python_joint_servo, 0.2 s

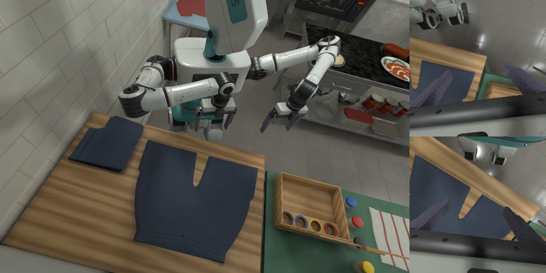R joints 108 19 -80 115 -67 97 -81, 305 -28 1097, 0 0 -100, 0 100 0, 128. L joints -17 122 34 125 -58 83 -133, 334 288 1089, 0 0 -100, 0 100 0, 128. Torso joints 390. Base. Camera 789 -257 1805, -51 22 -83, 19 97 15
right.servo_j([1.894, 0.332, -1.389, 2.011, -1.169, 1.689, -1.411])
right.gripper.move(0.128)
left.servo_j([-0.305, 2.135, 0.589, 2.184, -1.004, 1.442, -2.315])
left.gripper.move(0.128)
torso.move(0.390)
base.move(0.000, 0.000, 0.000)

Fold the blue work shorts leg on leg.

right.servo_j([1.895, 0.328, -1.389, 2.012, -1.169, 1.688, -1.406])
left.servo_j([-0.295, 2.124, 0.585, 2.192, -1.009, 1.445, -2.313])
base.move(0.010, 0.000, -0.032)
